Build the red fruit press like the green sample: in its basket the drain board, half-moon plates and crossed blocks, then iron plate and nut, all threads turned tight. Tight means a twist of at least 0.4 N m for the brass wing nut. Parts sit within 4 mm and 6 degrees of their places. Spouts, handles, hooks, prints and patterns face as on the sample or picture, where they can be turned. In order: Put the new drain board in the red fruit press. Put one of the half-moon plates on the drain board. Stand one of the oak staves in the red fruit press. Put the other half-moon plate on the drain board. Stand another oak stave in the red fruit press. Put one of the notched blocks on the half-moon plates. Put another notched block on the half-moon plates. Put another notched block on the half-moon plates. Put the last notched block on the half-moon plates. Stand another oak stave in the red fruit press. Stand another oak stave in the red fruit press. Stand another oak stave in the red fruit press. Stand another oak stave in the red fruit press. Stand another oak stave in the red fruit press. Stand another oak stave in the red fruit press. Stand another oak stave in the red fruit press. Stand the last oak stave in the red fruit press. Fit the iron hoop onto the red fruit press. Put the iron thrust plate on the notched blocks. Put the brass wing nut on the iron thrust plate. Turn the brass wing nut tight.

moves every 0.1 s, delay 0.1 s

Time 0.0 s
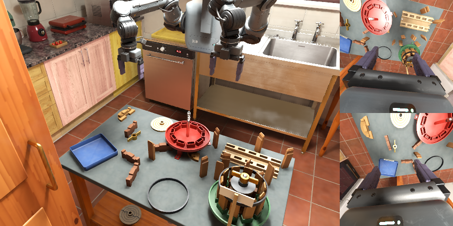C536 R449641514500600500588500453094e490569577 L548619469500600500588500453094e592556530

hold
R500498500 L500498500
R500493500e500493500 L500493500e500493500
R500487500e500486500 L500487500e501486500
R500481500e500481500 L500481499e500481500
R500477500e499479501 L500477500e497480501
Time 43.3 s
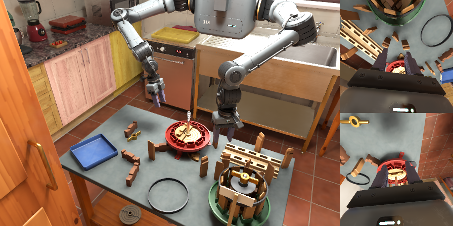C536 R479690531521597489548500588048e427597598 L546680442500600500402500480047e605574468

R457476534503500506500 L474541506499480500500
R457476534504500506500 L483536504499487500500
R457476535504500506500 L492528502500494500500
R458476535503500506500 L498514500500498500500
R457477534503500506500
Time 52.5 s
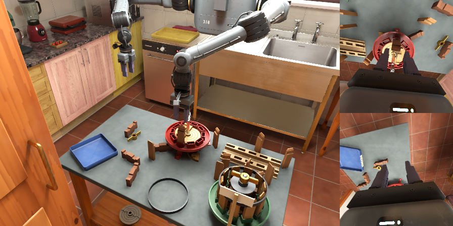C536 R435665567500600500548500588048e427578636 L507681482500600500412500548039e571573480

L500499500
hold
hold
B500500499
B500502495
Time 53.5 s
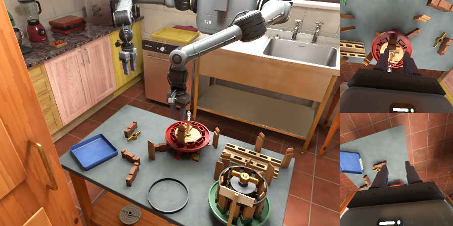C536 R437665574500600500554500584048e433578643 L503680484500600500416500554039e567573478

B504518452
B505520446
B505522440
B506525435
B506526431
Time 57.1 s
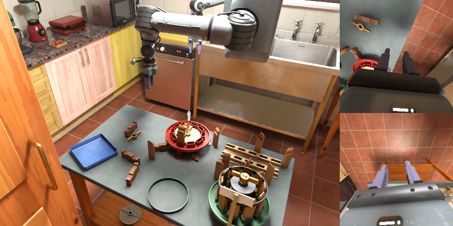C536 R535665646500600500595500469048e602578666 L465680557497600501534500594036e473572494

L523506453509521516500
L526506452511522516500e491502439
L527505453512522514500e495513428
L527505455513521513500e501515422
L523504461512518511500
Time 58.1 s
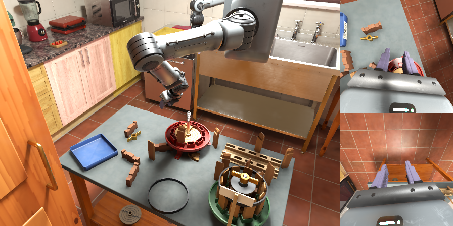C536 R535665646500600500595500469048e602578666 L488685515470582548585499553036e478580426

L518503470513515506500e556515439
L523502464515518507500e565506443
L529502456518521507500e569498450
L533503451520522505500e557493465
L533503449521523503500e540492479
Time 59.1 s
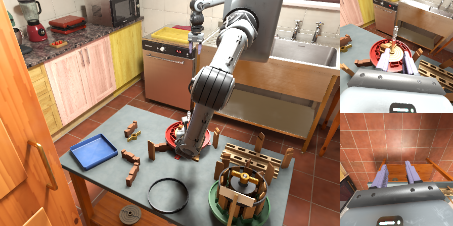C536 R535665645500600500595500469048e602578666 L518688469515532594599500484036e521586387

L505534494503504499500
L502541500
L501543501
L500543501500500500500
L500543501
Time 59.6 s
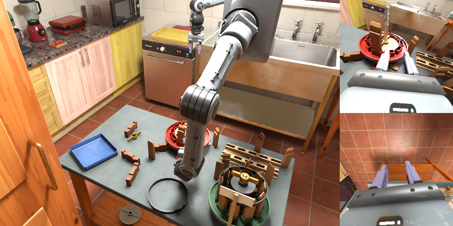C536 R535665645500600500595500469048e602578666 L522706464523524594597500476036e515605395

L500542501
L499538501
L500526500
L500514500
L499506499
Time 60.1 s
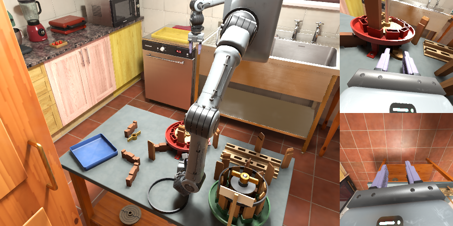C536 R535665646500600500595500469048e602578666 L522726464524524594597500476036e520626405

hold
hold
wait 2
L500500501
L501501504
L502502509
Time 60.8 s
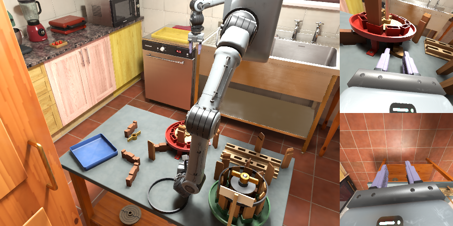C536 R535665645500600500595500469048e602578666 L521728464523524594597500476036e521627406

L503503513500499500500
L503504515
L504504516500499500500
L504504516
L504503514500499500500
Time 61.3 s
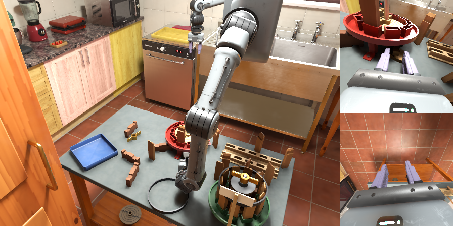C536 R535665645500600500595500469048e602578666 L523729471522524594597500477036e521629408

L502502509
L501501505
L500501502
hold
hold
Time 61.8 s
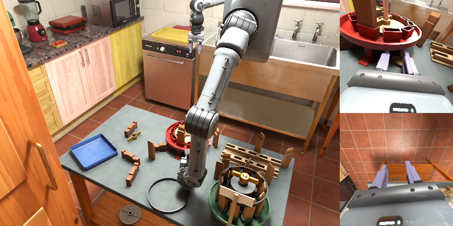C536 R535665645500600500595500469048e602578666 L524730476521524595598500478036e520630410

L500500500500500500463
hold
hold
hold
hold
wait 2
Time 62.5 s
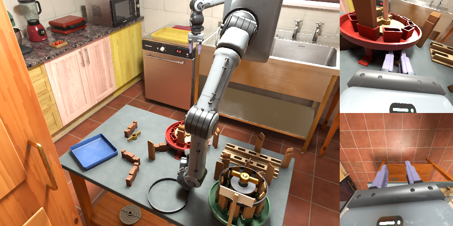C536 R535665646500600500595500469048e602578666 L524730476521524595598500478019e520630410

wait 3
L501499497
L501498493
L503498485
L504499477
L505500471
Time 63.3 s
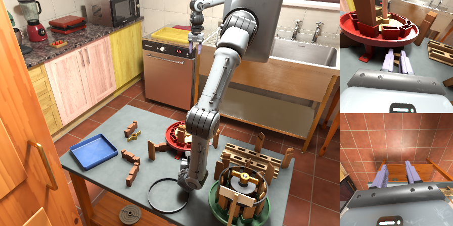C536 R535665646500600500595500469048e602578666 L525730471521524595598500478019e521629408

L505499470
L506499469
L506500469
L505500471
L505500475
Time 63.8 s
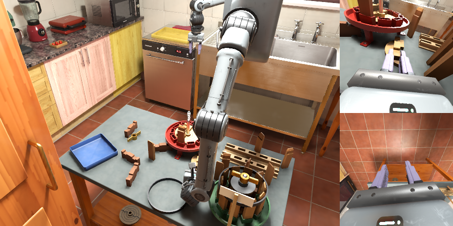C536 R535665645500600500595500469048e602578666 L528730454521524595598500478019e528629405

L503501483
L502502491
hold
hold
hold
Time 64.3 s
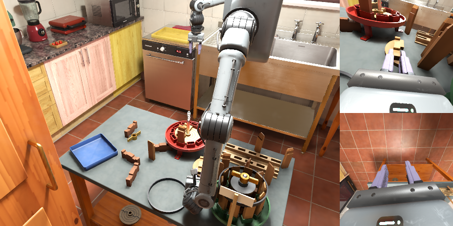C536 R535665646500600500595500469048e602578666 L529730448521524595598500478019e532631405

L500500500500500500519
hold
hold
hold
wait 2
L500497500
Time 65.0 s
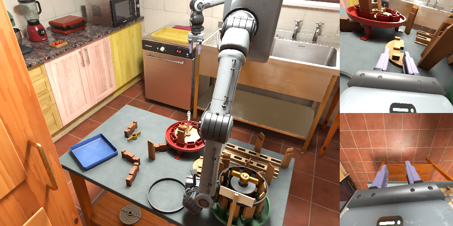C536 R535665645500600500595500469048e602578666 L529730448521524595598500478038e532631405

L499492500
L499480499
L499500499500500500500
hold
R499502499
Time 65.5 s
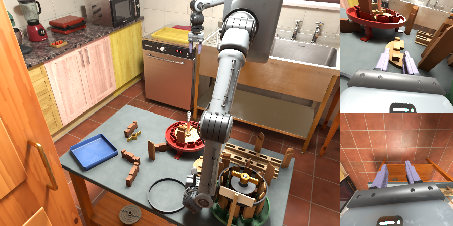C536 R535665646500600500595500469048e602578666 L529730448521524595598501478038e532631404

hold
hold
L499503500
L499506500
L500509500
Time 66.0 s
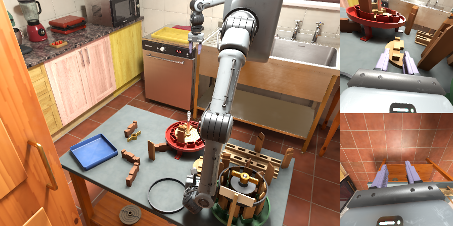C536 R535665645500600500595500469048e602578666 L529730448521524595598500478038e532631405

L500500500
L499498499
L498497497499501501500
L498494493499503500500
L498492491500503500500
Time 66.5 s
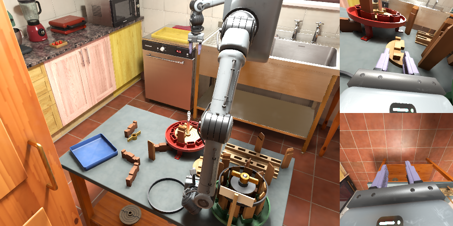C536 R535666645500600500595500469048e602578666 L528730447522524595597500477038e532631405

L496492493500502500500
L497494498500502500500
L492491503500503500500
L488488506500504500500
L486486507500504500500
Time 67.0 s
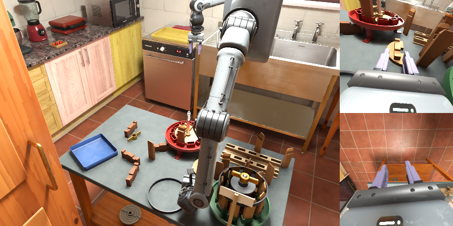C536 R535666645500600500595500469048e602578666 L526726445527524593596500472038e527627403

L488486508499504501500
L490483510495503502500
L490479511492501502500e469457489
L491476511490500503500e477450485
L493475512490500503500e487449484
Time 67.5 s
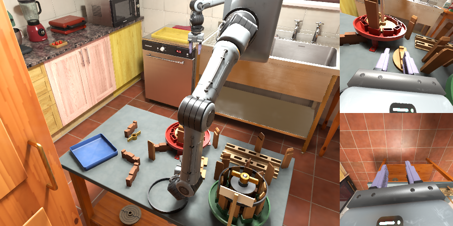C536 R535665646500600500595500469048e602578666 L519717451531531590595500467038e513613400

L495481510491498503500e499462485
L498492505492496502500e507479488
L502502503489489502500e517485486
L501506504482480504511
R501500500 L503508502475474503500
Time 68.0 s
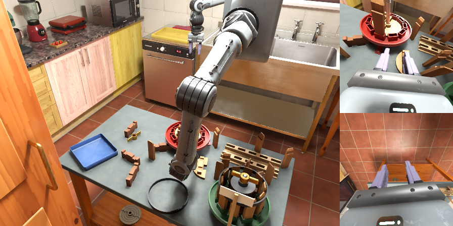C536 R535665645500600500595500469048e602578666 L518710455521549585597499476038e514595392

L502508501472471501500
L503507500471470498500e516490492
L505507499471469494500
L507507497472469491500
L508506498474470488500
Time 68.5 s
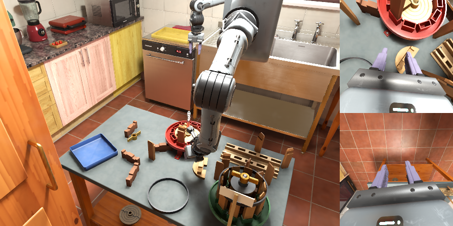C536 R535666645500600500595500469048e602578666 L520714456486586550595499530049e523588386

L510505498477472486500
L509504499481476486500
L508503500484479487500e482520514
L508503500485479486500e479524518
L511503500487479483500e475525523
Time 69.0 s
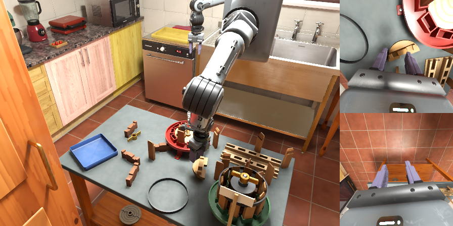C536 R535666645500600500595500469048e602578666 L525716455495600507569499572049e516596391

L509502500487478482500
L511501500487476479500
L513502502489475478500
L510509502493481482500
L506516501496489489500
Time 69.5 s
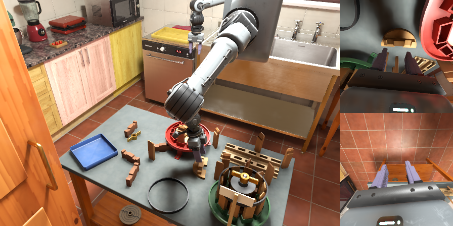C536 R535665646500600500595500469048e602578666 L531717457531595490532499595049e504608403

L503513501498495495500
hold
L499501500
hold
hold
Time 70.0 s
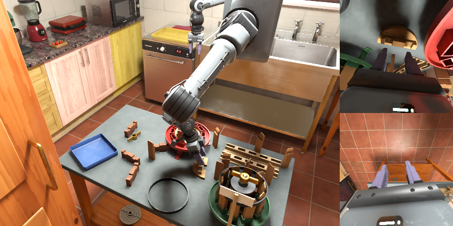C536 R535665645500600500595500469048e602578666 L533722457541591491522500598049e503611407

hold
L500503500
L500507500
L501513501500501499500
L502518501
L502515501
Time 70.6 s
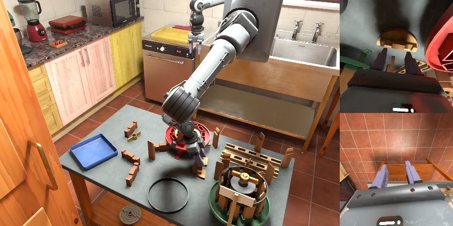C536 R535665645500600500595500469048e602578666 L533725457541591490522500597049e503613409

L501509500
L499504500
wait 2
L500500500500500500460
L500500500500500500460
L500500500500500500460
hold
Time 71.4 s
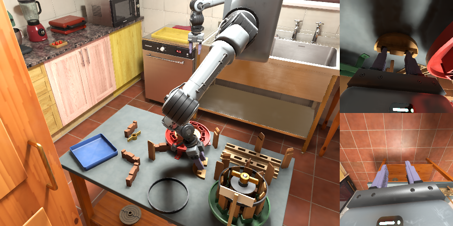C536 R535665646500600500595500469048e602578666 L533730457542590490523500597049e503616411

hold
L500500500500500500461
hold
hold
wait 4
L500494500
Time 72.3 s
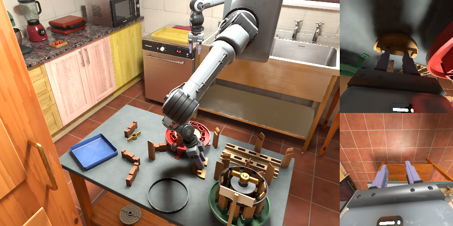C536 R535665646500600500595500469048e602578666 L533730457542590490523500597037e503616411

L500486500
L500470500
L500456500
L500451500500499500500
L502454503500496500500
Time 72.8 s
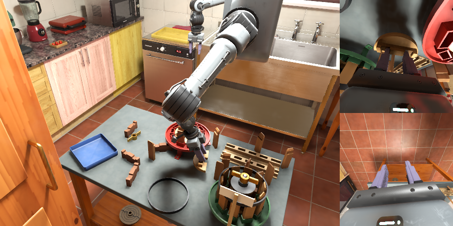C536 R535665646500600500595500469048e602578666 L533715457541591490523500597037e503610406

L505467510500485499500
L508481516500473499500
L511490522500464499500e513486485
L512493526500459500500e516486484
L511494527501457500500e519487484
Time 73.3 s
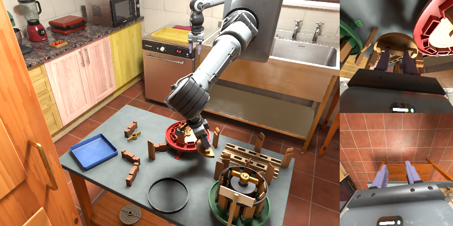C536 R535665645500600500595500469048e602578666 L537702465542591509478501598037e508600398

L511494526501456500500
L510493526500456500500
L508493526500456500500
L503494525501456501500
L496494522501456501500
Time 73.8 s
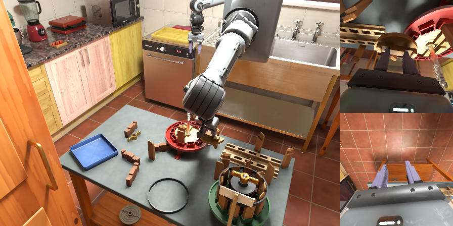C536 R535665646500600500595500469048e602578666 L542699480521591537413500550037e517595390

L487493520500456500500
L480493519500456500500
L477494518500456500500
L478494517500457501500e503533511
L480495515500462501500
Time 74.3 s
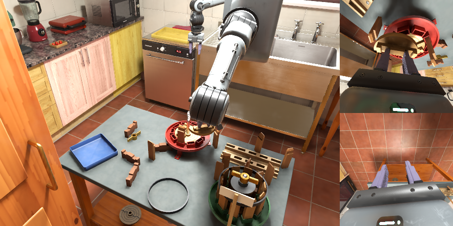C536 R535665645500600500595500469048e602578666 L534695491487590541405500469037e521601390

L482496512500466501500e515546518
L483496511500469501500e530555522
L485498510500471500500e544561530
L486500508499472500500e556565540
L491509504499479500500e548545533
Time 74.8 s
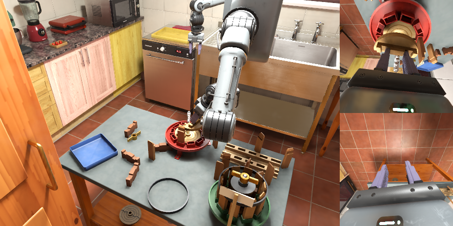C536 R535666645500600500595500469048e602578666 L524692497466590527440501420037e533627401

L497520501499489500500e528517515
L497527499499496501500e513501499
L499529501e503495494
L501523501e497494494
L501513500
